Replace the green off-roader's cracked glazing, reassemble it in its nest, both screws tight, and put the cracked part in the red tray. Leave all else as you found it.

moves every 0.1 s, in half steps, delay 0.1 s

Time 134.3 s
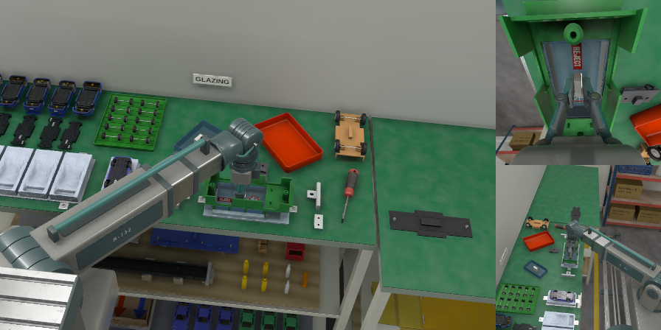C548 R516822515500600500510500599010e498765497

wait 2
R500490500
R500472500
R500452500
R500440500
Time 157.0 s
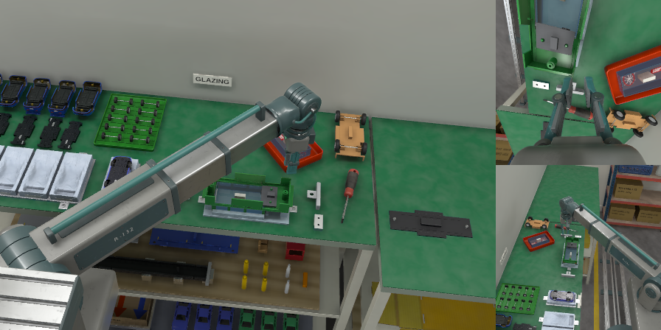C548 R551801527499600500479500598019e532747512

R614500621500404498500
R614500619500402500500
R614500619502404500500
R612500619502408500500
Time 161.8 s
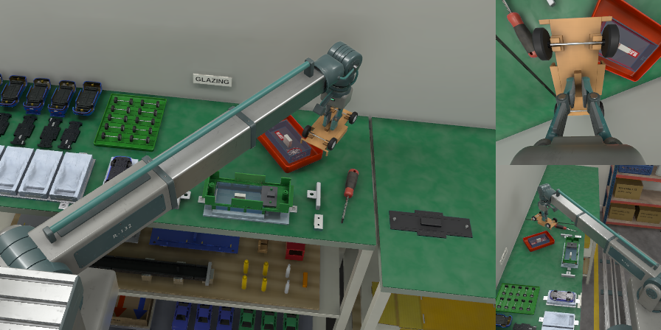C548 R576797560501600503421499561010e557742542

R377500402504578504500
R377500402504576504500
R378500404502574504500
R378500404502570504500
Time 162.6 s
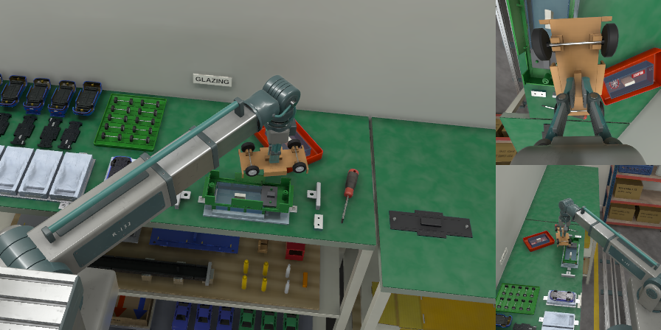C548 R535797527501600506493494600010e515743507

R438518451500522502500
R466516473
hold
R496502496500502500500
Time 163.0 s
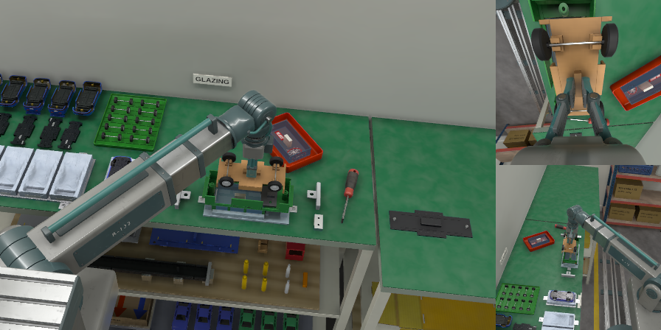C548 R522799517501600507510493599010e503745496

hold
hold
hold
R499504490
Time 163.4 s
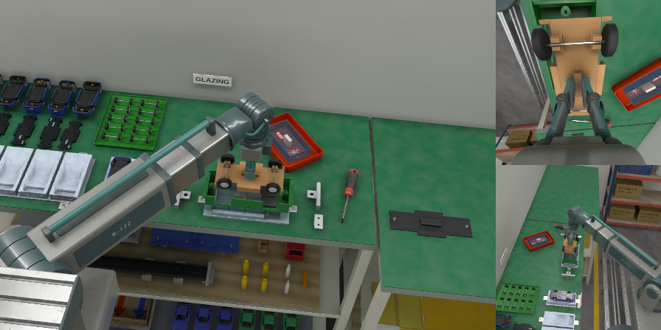C548 R522799516501600507510493599010e502746496

R499510484
R499520482
R499524488
R499520490
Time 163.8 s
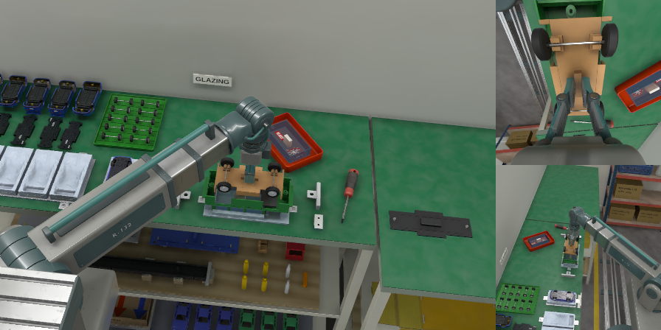C548 R521801514501600507510493599010e502747494

R499512492498500500500
R500506496492500501500
R500506502486500501500
R500508504
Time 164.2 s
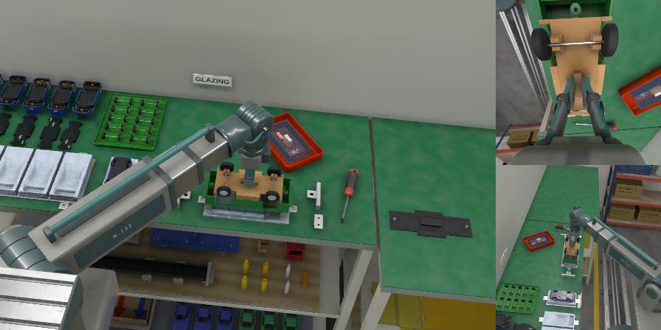C548 R521804513501600505510495599010e502749494

R500508504492500503500
hold
hold
hold
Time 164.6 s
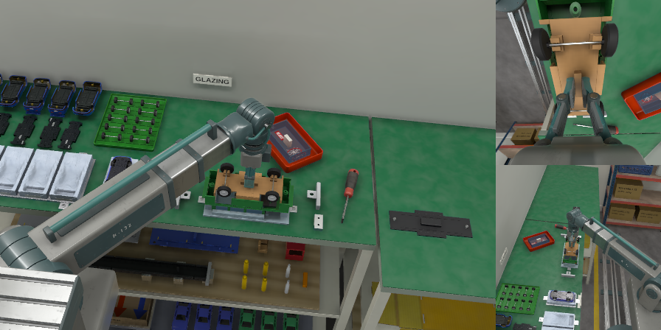C548 R521805514500600500510500599010e503750497

hold
R498506500499500492500
R498514502499500486500
R498518500499500486500
R500518500
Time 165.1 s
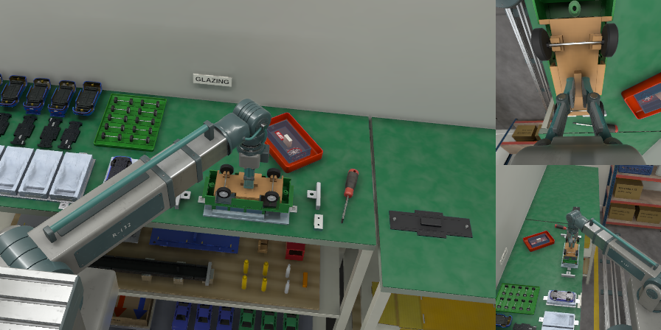C548 R521806514504600499510500599010e501751497

R498514500
R496508500
R498504500501500508500
R502506500501500514500
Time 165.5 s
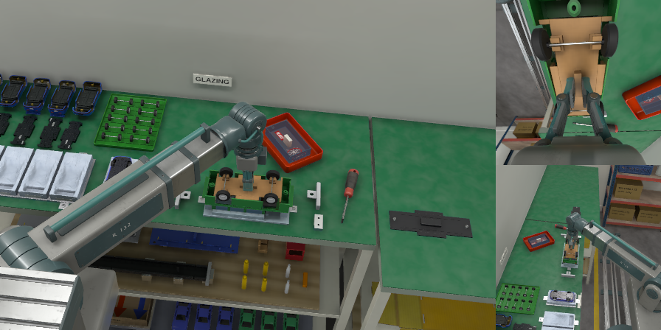C548 R521809514507600499510500599010e499753497

R504510500501500514500
R504514500
R502514500
R500514500
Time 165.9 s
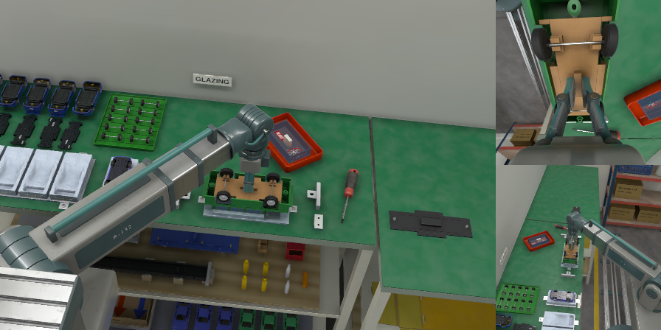C548 R521810514500600500510500599010e503754497

R500510500
hold
hold
hold
R500502500500500500521
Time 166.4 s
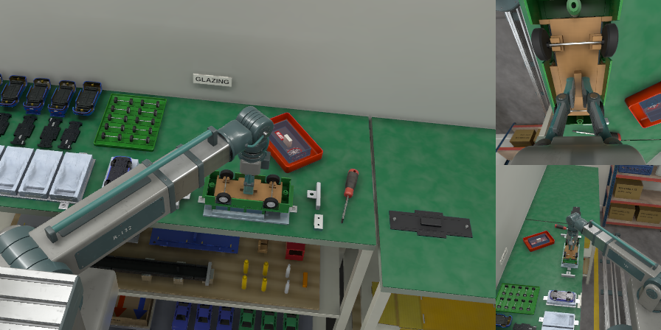C548 R521812514500600500510500599010e503756497

hold
hold
R500500500
hold
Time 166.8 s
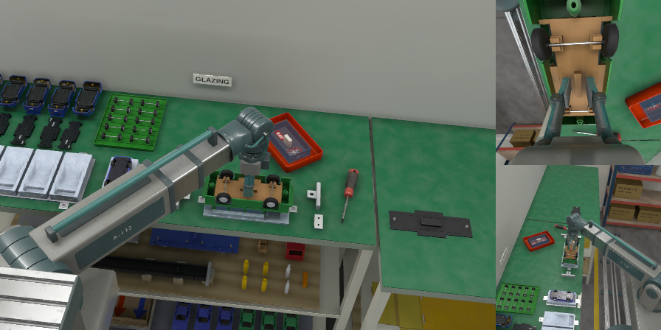C548 R521812514500600500510500599030e503756497

hold
R500488500
R500468500
R494446500
R482430501
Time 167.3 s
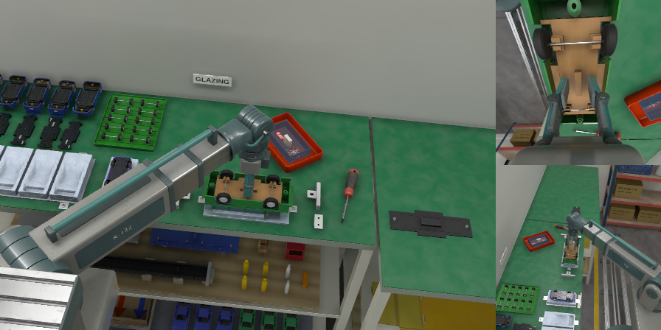C548 R521810514500600500510500599031e503754497

R450436506
R411460511
R377488514
R355506516
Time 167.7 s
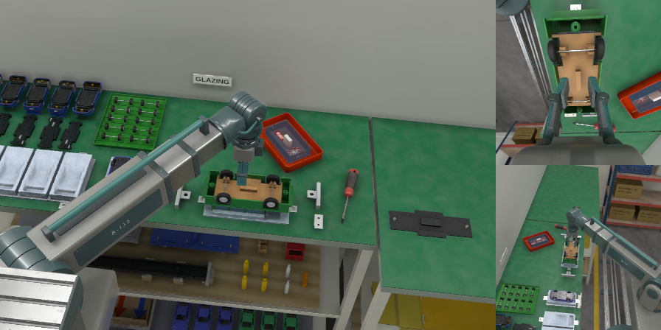C548 R514800515500600500510500599031e496746498

R353522514
R359536514
R385548512500498502500
R422554508
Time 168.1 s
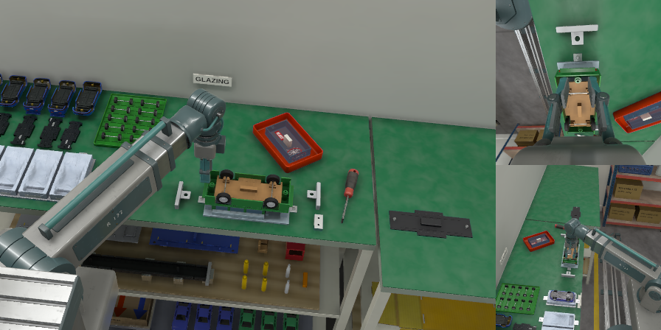C548 R490803517501600500510500599031e475749498

R458546505
R482528503
hold
hold
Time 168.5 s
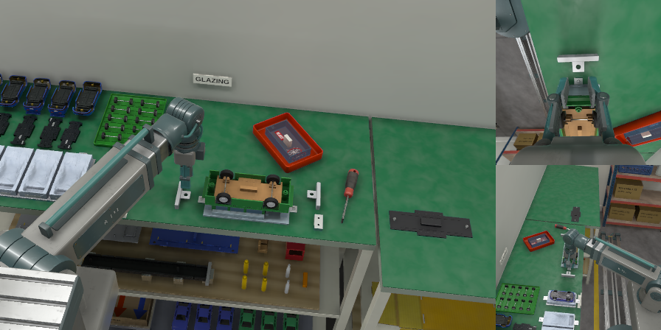C548 R480810519500600500510500600031e466755498

hold
hold
R500522498500500500511
R500546498
R500562500
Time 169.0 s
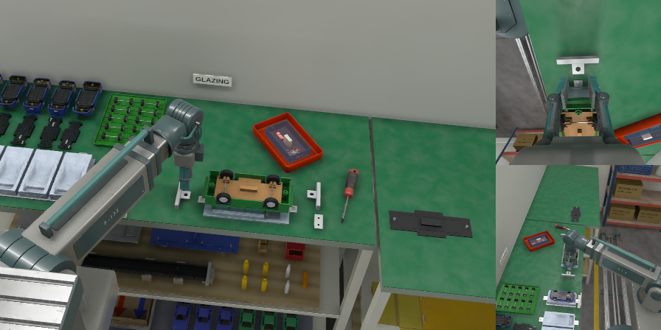C548 R480813519500600500510500600034e466756498

R500566500
R500558500
R500546500
R500528500
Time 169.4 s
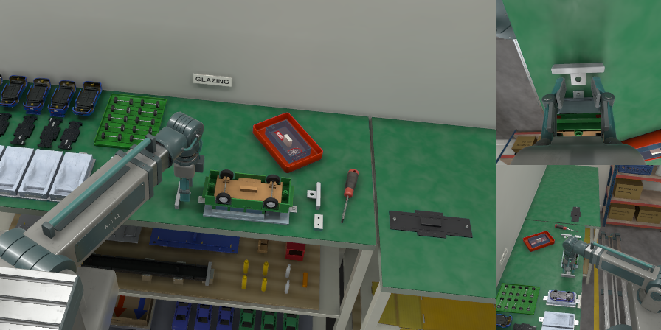C548 R480823519500600500510500600042e466764498

R500514500
hold
hold
hold
R500500500500500500479
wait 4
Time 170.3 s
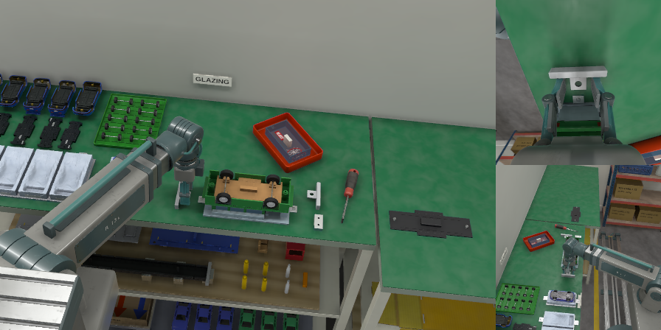C548 R480826519500600500510500600042e466767498

hold
hold
hold
hold
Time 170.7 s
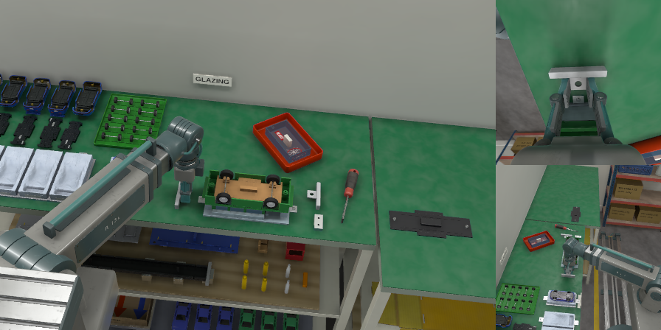C548 R480826519500600500510500600025e466767498

hold
R500490500
R500472500
R502450500
R506434500
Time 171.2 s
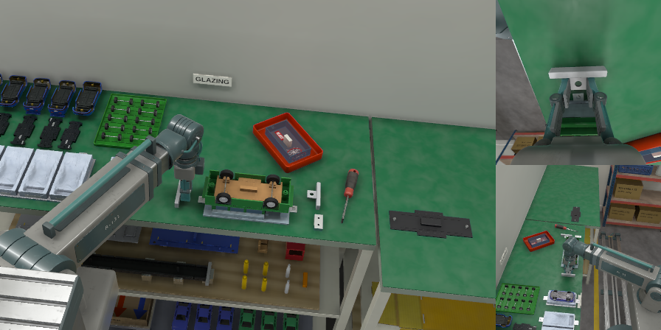C548 R480823519500600500510500600025e466766498

R516422499
R528412498
R552416496500502500500
R582432493
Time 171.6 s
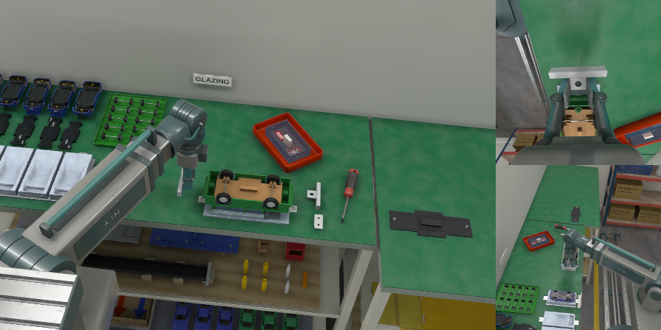C548 R483810518500600500510500600025e468756498

R588464493
R568500494
R536520497
R514520499
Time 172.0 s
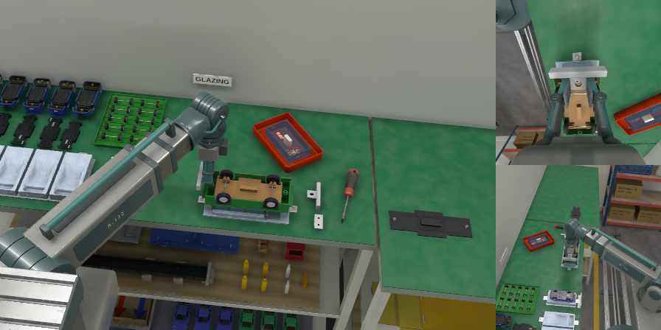C548 R495804517499600500510500599025e479749498

hold
hold
hold
R502506496
R505510494
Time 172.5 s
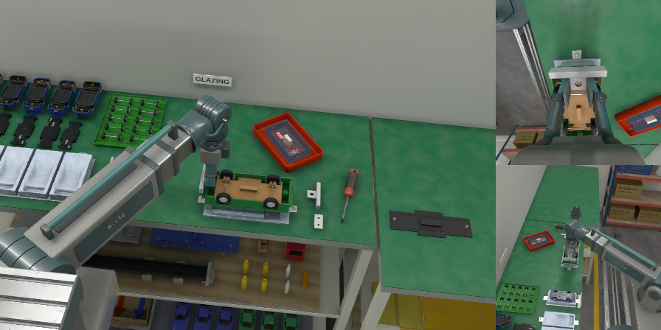C548 R496806517500600500510500599025e480751498

R505514494
R504516498
R504512500
R506508500
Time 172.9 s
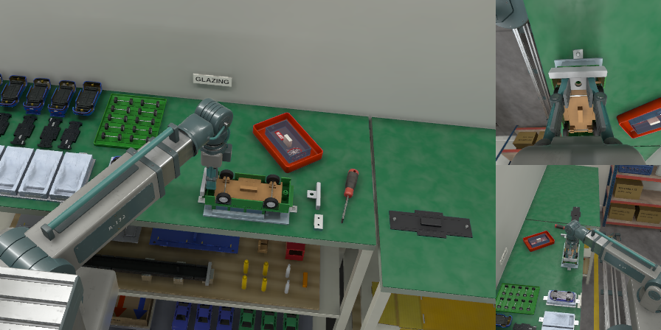C548 R497809516500600500511500599025e481753497

R506506500
R502508500
R500510500
R498510500
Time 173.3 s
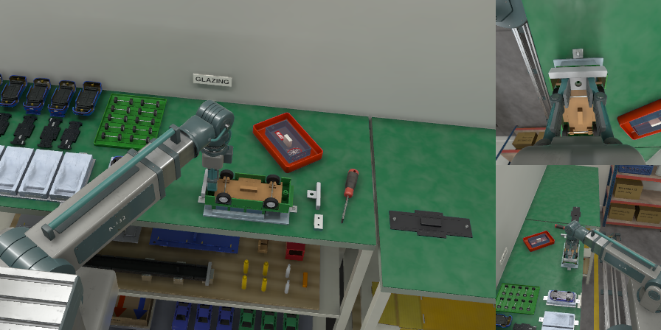C548 R498810516500600500510500599025e482754497

R498508500
hold
hold
R500502500500500500515
hold
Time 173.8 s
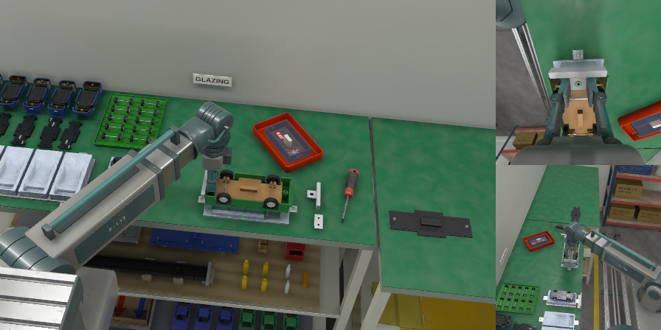C548 R497811516500600500511500599025e481755497

hold
hold
hold
hold
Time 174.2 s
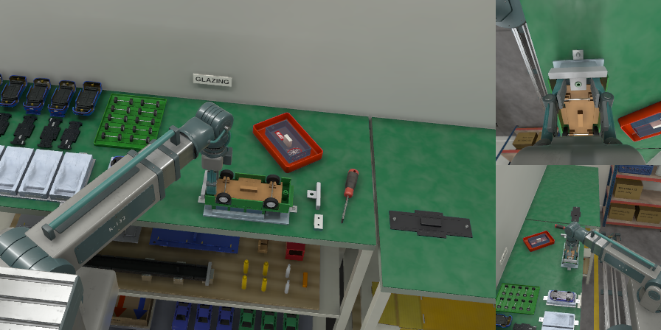C548 R497811516500600500511500599040e481755497

R500496500
R500478500
R502456500
R514438501
R532432503
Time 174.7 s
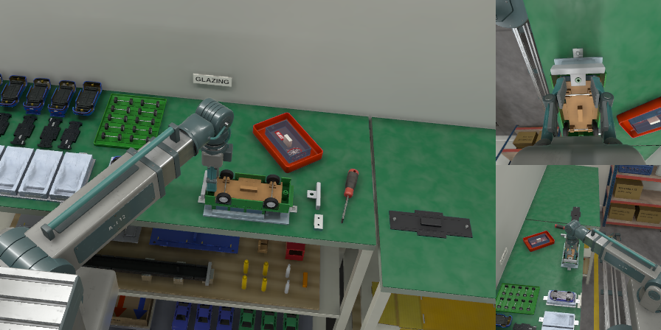C548 R498807516500600500511500599040e481753497

R571448506
R607472509
R637494511
R652506514
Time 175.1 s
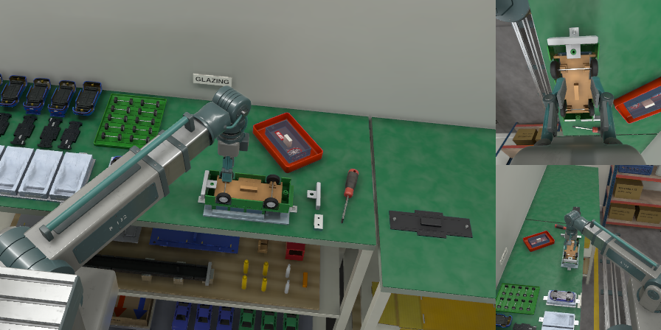C548 R510799517500600500511500599040e490745499

R656510513
R658510513
R656512513
R653516511
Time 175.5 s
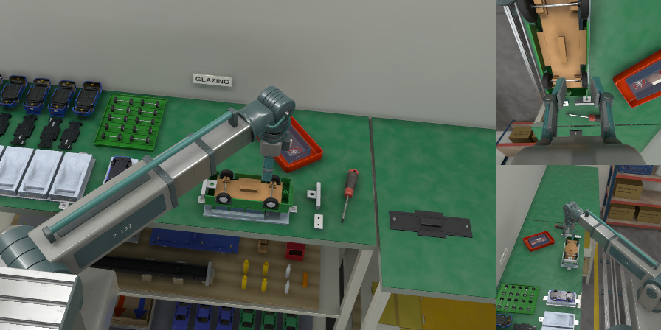C548 R537800520499600500510500599040e515746503

R643528510
R629540509
R595548508
R559550505
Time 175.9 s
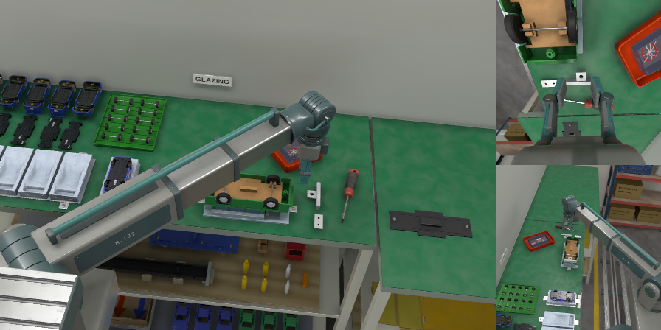C548 R560805521499600500511500599040e538749507

R526536502
R510518501
hold
hold
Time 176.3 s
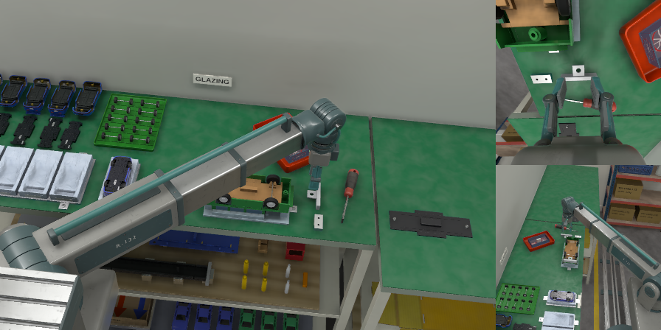C548 R566811522500600500510500599040e545755508

hold
R498522500
R498544500
R500562500
R500564500
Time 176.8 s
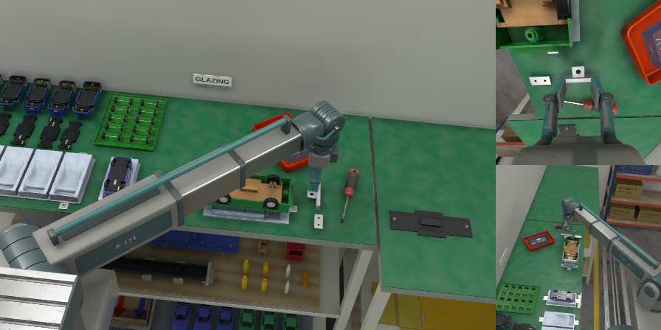C548 R566814522500600500511500599040e545758508

R500558500
R500548500
R500530500
hold
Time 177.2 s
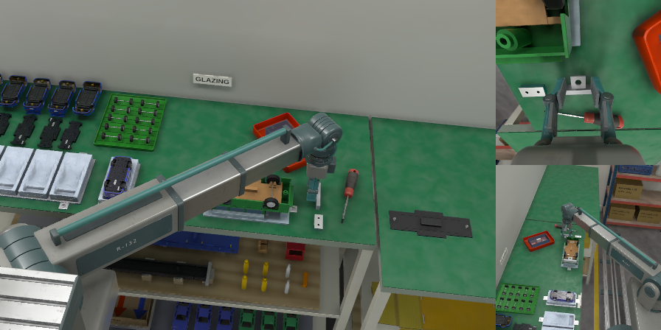C548 R566824522500600500511500599040e545766508

hold
hold
R500500500500498500481
hold
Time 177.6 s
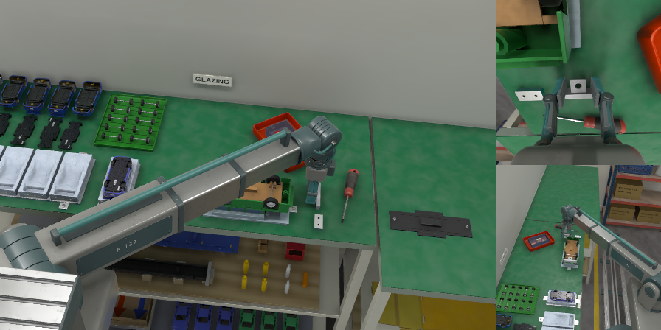C548 R566826522500600500510500599040e545768508

hold
hold
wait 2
R500498500500500500496
R500484500
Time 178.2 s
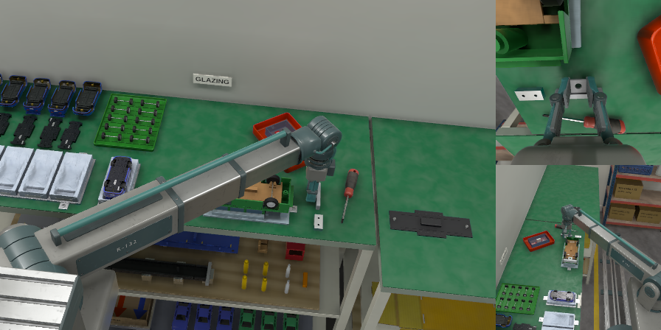C548 R566826522500600500510500600025e545768508

R500466500
R498448498
R494436497
R485426493
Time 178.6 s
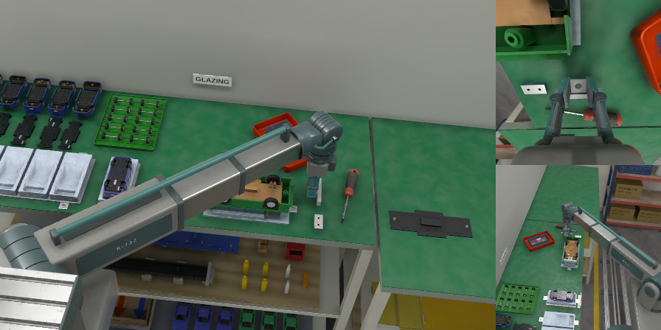C548 R565820522500600500510500600025e545764508

R475418488500502500500
R454422476
R435430463
R418454455
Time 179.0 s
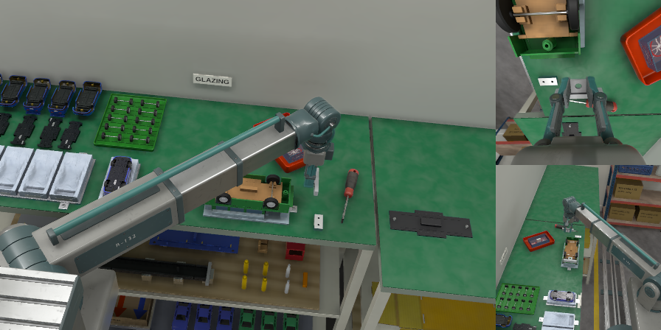C548 R560807519500600500510500599025e541752506

R414478455
R437508467
R464526481
R487526493
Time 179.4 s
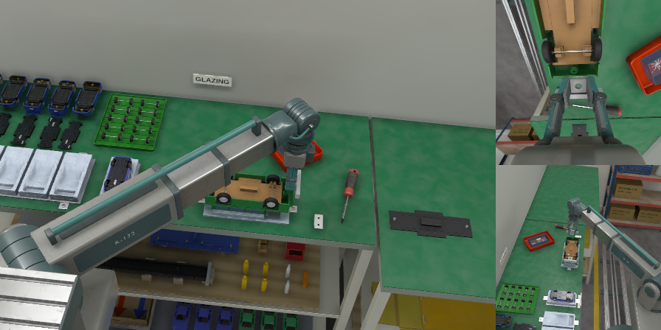C548 R548803512500600500511500599025e528748498

R498516498
hold
hold
hold
R496506496
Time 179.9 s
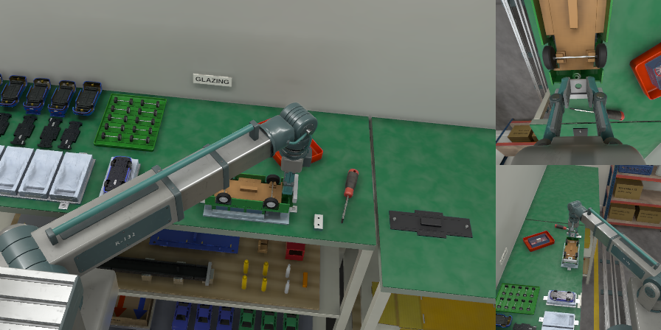C548 R547806512500600500511500599025e527751497

R494512495
R494516495
R496516498
R496510500
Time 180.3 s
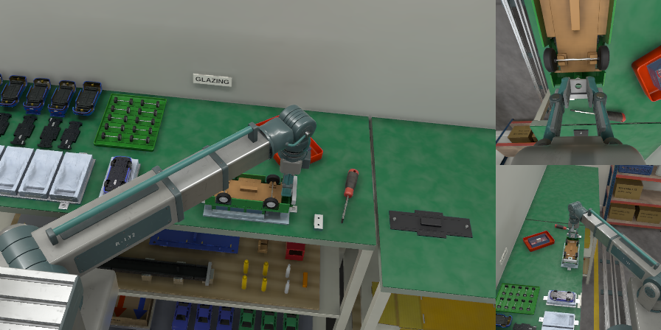C548 R546808511500600500511500599025e526752497

R494506500
R494506500
R496510500
R500512500
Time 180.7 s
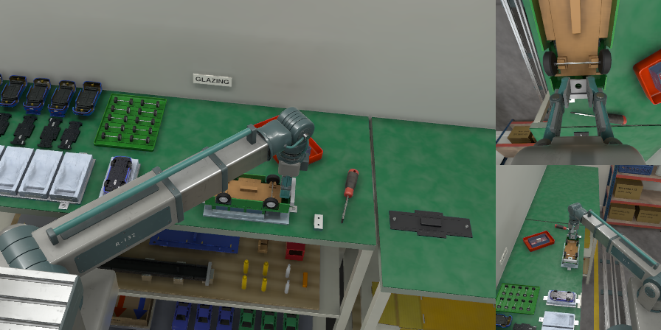C548 R545809511500600500511500599025e525754497

R502510500
R502508500
hold
hold
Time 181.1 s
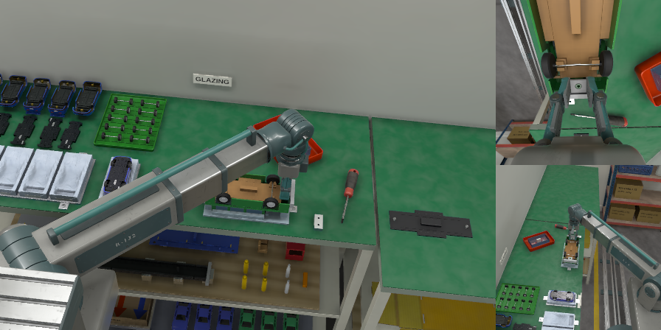C548 R545811511500600500511500599025e525755497

R500502500500500500515
hold
hold
hold
hold
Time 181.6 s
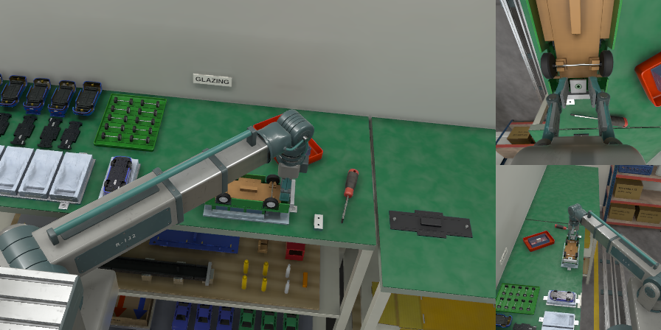C548 R545811511500600500511500599038e525755497

hold
R500496500
R500478500
R504454500
R518436499
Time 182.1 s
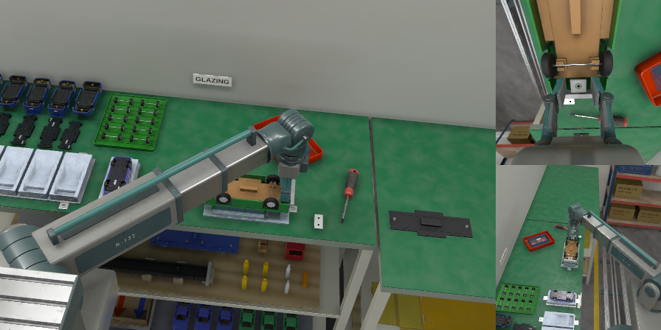C548 R545810511500600500511500599040e525754497

R540430497
R580448491
R617472488
R647494486
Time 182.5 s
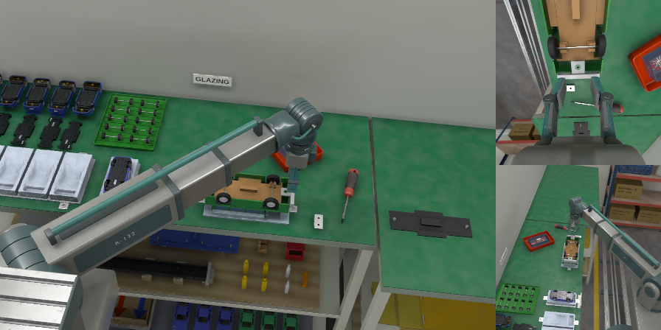C548 R551800511500600500510500599040e531745496

R661504483
R663508482
R663508482
R663510482
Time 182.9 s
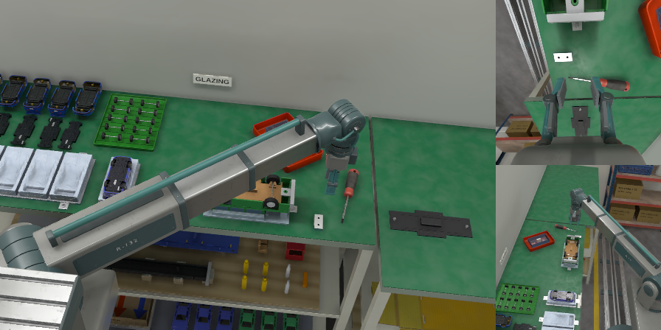C548 R577799508500600500511500599040e555745496

R665508482
R665508482
R665508482
R663510482
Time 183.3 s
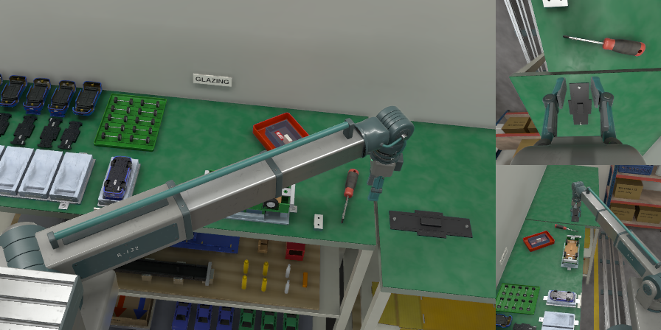C548 R605801505499600500511500599040e582746495

R659514483
R651526483
R637538485
R603548489
